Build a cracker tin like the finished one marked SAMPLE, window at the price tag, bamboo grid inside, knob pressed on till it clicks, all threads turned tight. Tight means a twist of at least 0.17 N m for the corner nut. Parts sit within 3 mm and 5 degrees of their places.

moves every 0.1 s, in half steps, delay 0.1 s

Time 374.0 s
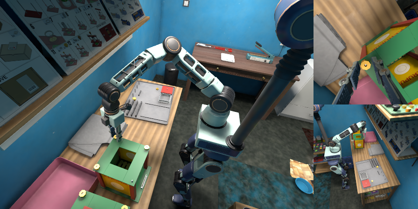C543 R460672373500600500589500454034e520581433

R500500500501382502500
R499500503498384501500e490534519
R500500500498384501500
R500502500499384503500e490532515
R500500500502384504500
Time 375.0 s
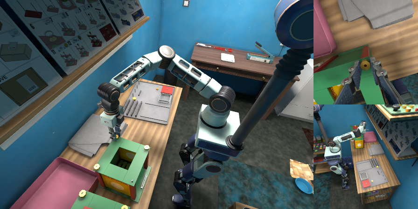C543 R460672373500600500553500585023e516593439

R500500500499616498500e508472489
R500500500499616498500
R500500500501618497500e508470485
R501500497501616497500
R501500497501616497500e508472482
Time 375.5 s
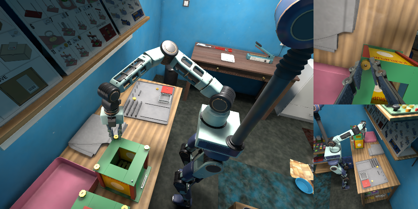C543 R460672373500600500600500492022e519585435

R501500497499616498500
R501500497498616496500
R501502497498618496500e508472477
R501502497498616496500
R501502497498616496500e507476476
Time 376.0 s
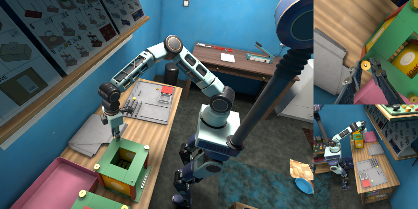C543 R460672373499600500537501407022e522576429

R501502497498616496500
R501502497498614496500e508478473
R501502497498612496500
R501502497499584498500
R500500500500490500500
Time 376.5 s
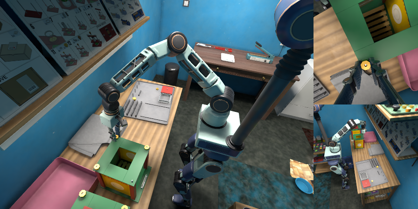C543 R460672373500600501444500417022e524569422

hold
hold
hold
hold
R499500498500504500500
R499500498500510500500
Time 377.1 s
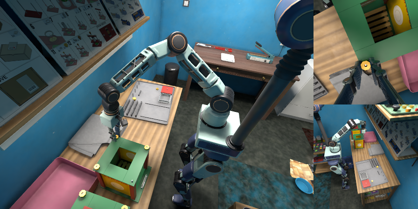C543 R460672373500600501457501410022e524570422

hold
hold
R500500500498502501515
hold
hold
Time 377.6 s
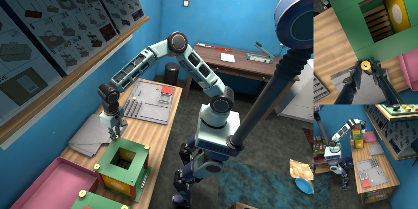C543 R460672373500600501454500411025e524570422

R500502500500502500500
hold
hold
R500478500e505496504
R502458504e513488507
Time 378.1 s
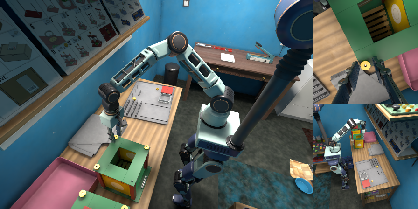C543 R460672373500600500454500411037e525569423

R508470523500494500500
R515494549500486500500
R526508586500476500500
R535512615500466500500e550486575
R541512630500462500500e558490582
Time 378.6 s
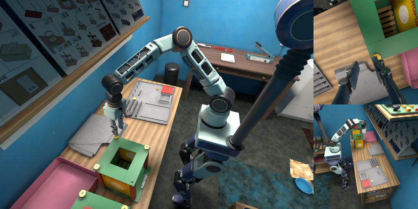C543 R464668387500600500466500406037e534565434

R542516632500460500500e561496579
R542520628501460502500e561502574
R542524628503462501500e559508571
R540530628502462499500
R539534627502460499500
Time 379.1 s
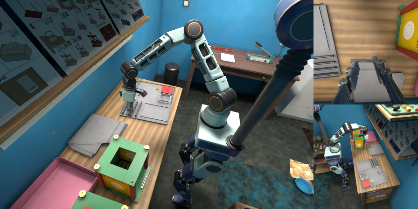C543 R476673422499600500503500400037e551566455

R539536627502460499500e555526564
R541538626503462501500e555534564
R541540626501462502500
R541540626502460499500
R540540624503460501500e549542549
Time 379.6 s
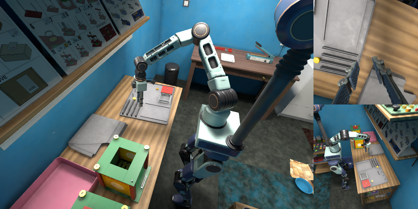C543 R488684456500600499539500408037e566575471

R539540627503462501500e551548548
R541540626503462501500e548550542
R541540626503460501500e543552538
R541540626503460501500e539552534
R541540626503462501500e532556530
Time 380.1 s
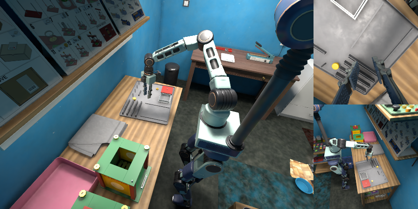C543 R499695491500600499570499429037e579590483

R541540626503462501500e530558527
R541542626503460501500e522562524
R541542626503460501500e513562520
R541540623503462501500e505566518
R540538620503462501500e495562512
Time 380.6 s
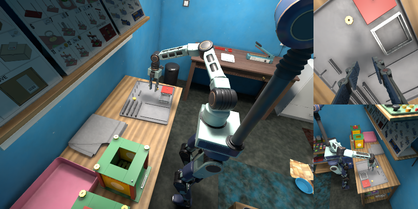C543 R510706525500600499591499459037e584608490

R534536609504466500500e486560508
R523526581504474500500
R515516549503484501500
R503506523503492501500
hold
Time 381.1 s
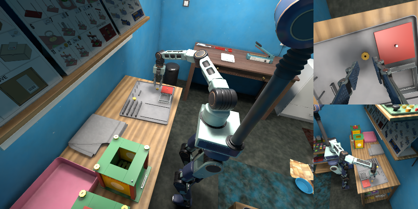C543 R518713546500600498598500481037e580619491

hold
R500498500
hold
hold
R497500499500494500500
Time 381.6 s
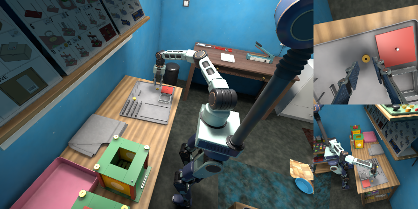C543 R518713547500600499598500482037e581619491

R500502500500484500500
R500506500503474501500
R503508501503466501500
R503510501500462500500
R500518500500464500500
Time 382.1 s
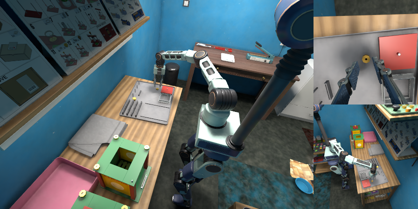C543 R518714547500600500600500504037e581620491

R500532500500478500500
R500542500e497530499
R500536500e504526503
R500522500501502502473
R501508502
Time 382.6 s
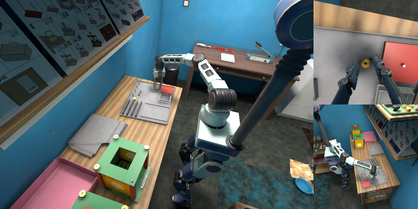C543 R518723547500600500598500518037e580626491

R500504500500500500500
hold
hold
hold
hold
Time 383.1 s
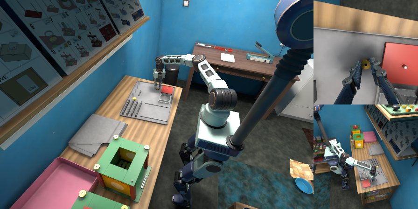C543 R518723547500600500598500517022e580626491

hold
R499480498
R500456491500498500500
R496440454500492500500
R492438413500484500500
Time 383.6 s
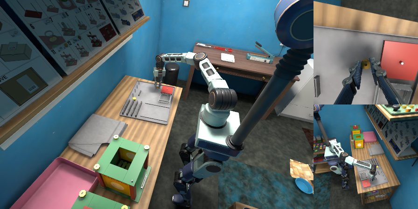C543 R518716543499600500598501520022e584619491

R490436389500478500500e546426493
R490438380497478499500e537434489
R486442378497476499500e529442487
R486446378497472499500
R485450376497468499500
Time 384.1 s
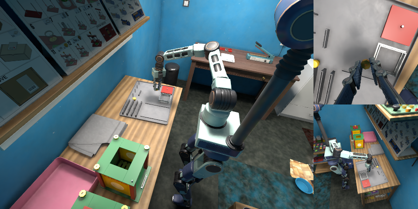C543 R515700511500600501591500541022e594599488

R484454374497464499500e505454484
R483460373497460499500e497464486
R482464371497456499500e489470488
R479466368497454499500e478474489
R480468370499454498500e469476489
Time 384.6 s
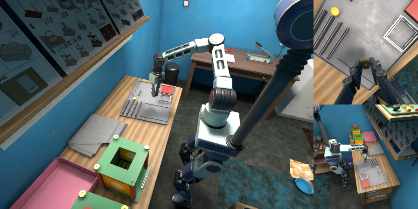C543 R510689477500600501569500572022e592588483

R481468367500454500500e462480489
R479468368498452501500
R480470370497452499500
R480470370497454499500e438488486
R482468369498454501500e432492484
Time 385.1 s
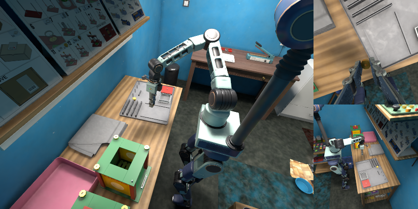C543 R505681441500600501532499595022e579582479

R483468368498452501500e424492477
R483470368497454499500e416492470
R482470371497454499500e412494463
R481468372498454501500e410496455
R482470374498454501500e408498447
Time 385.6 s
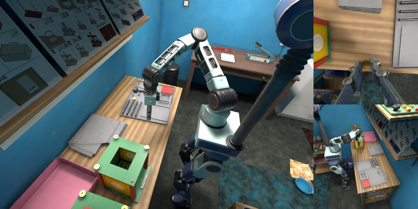C543 R500672406500600501488499599022e555580470

R482470371497454499500e408500438
R484472370497454499500e408504431
R483476373498456501500e413506422
R483482373498456501500e415508414
R484490370498456501500e417516406
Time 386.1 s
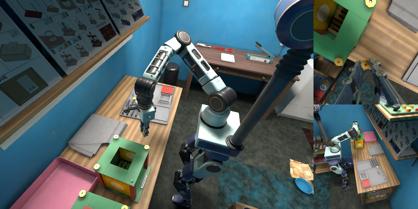C543 R495665371500600500447500585022e530580449

R483498368498458501500e425518399
R484506370498460501500e432524396
R484510370499460503500e439530392
R484514377497462504500
R487514387498466501500
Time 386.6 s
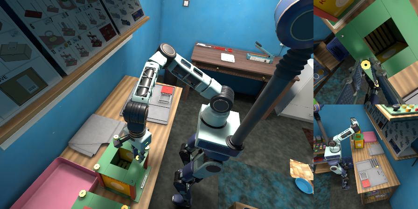C543 R490667335500600501419500558022e512587419

R489510420498476501500
R491506450496484502500
R496502480
hold
R500500500
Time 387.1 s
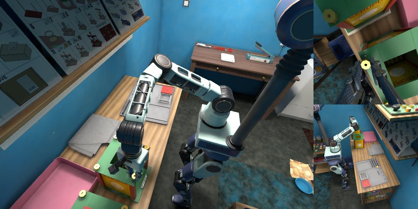C543 R488668322500600500412500547022e509590407

R500500500500500500500
hold
R496500497
R494500494
R493500492
R493500490
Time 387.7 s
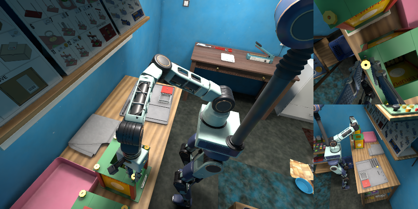C543 R487668321500600500412500547022e509591406

R493500490e495510491
R493502492
R495504496
R499506498
R499510498
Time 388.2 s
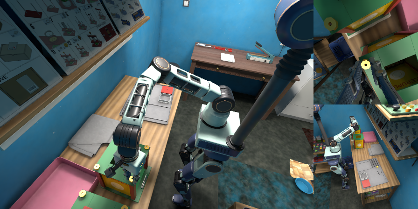C543 R486669319500600500412500547022e508592404

R499516498
R499500498
hold
hold
hold
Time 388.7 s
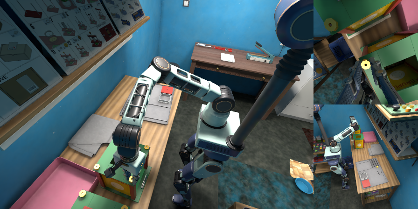C543 R486669319500600500412500547022e508592404

hold
R500500500
hold
R498502501
R497502499
R499502498
R501502497
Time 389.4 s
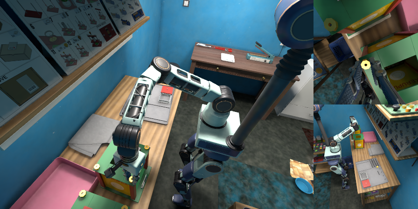C543 R485669319500600500412500547022e508592404

R504500498
R505500502
R504500503
R502500504
R500502504
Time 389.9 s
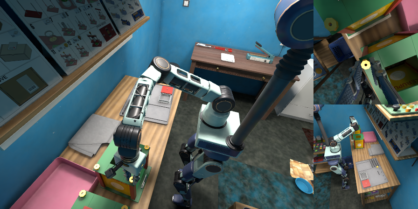C543 R486669319499600499412500547022e508592404

R499502503
R499504503
R500504500
R500506500
R500506500
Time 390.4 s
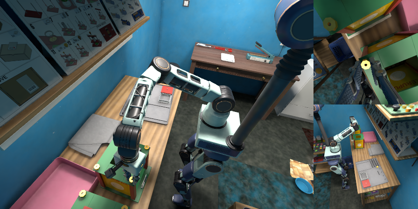C543 R486670319500600500412500547022e508592404

hold
hold
R501502502502546499500
R501502502502592499500e508480493
R500502500501610497500
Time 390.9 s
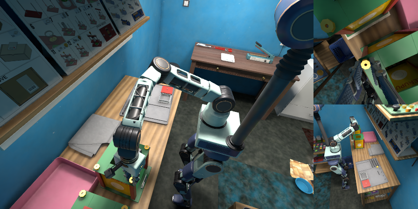C543 R486670319500600500425500566022e509590404

R500502500503610496500
R500502500503610496500e512474489
R502502499501610497500
R502504499501610497500
R502504499501612497500e516474487
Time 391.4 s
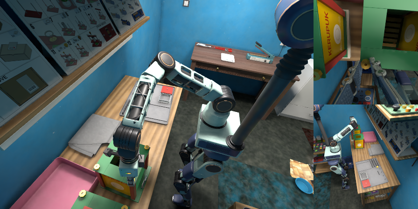C543 R486670319500600500519500598022e513582401

R501504497501610497500
R501504497501608497500
R501504497501610497500e517474482
R501504497501610497500
R501504497501610497500
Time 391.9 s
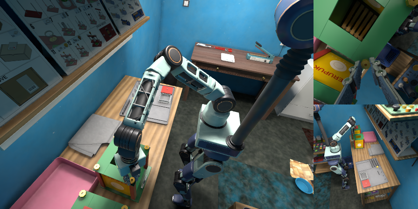C543 R486670319499600500594501533022e518574397

R501504497501610497500e518478479
R501504497501608497500
R501504497501608497500
R501504497501610497500
R501506497501610497500e518484479
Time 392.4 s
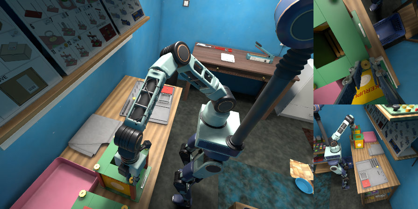C543 R486670319499600500576501435022e524567390

R501506497501610497500
R499506498499610498500
R499506498499610498500
R499506498499610498500
R499506498501610497500e515490478
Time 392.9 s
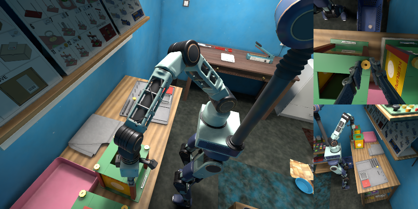C543 R486670319499600500482500402022e531562384

R499508498501608497500
R499508498499610498500
R499508498502612499500
R499508498502610499500
R499508498501608497500e515496478
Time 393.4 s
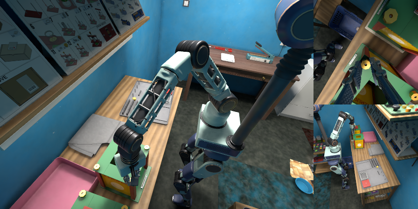C543 R486670319500600500406500466022e536559377

R499508498501610497500e512498480
R499508498502596499511e513498482
R501508497500518500500
R501508497500434500500
R498502501501396502500
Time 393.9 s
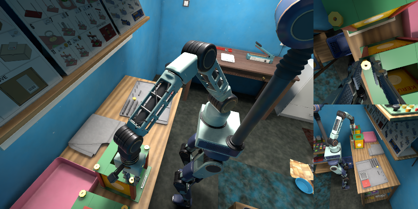C543 R486671319500600500402500522034e537559375

R501498502499390503500
R502500499498390501500
R500500500500390500500e476512527
R498498501500390500500
R500498500498390501500
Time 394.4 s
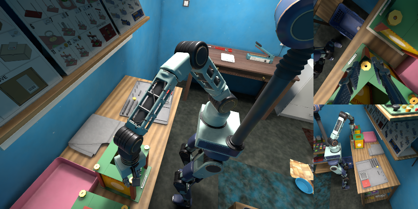C543 R486671319500600500432500427034e532561382

R500500500499390503500
R500500500499390503500e476516527
R500500500500392500500
R498500501500392500500
R500500500498390501500
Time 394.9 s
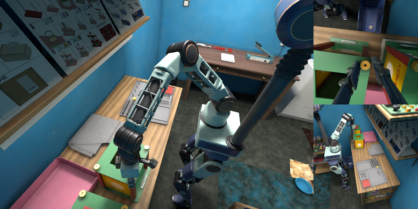C543 R486671319500600500528500404034e526566388

R500500500499388503500e476522527
R500500500499390503500
R500500500498390501500
R500500500498390501500
R500500500499390503500e476530520
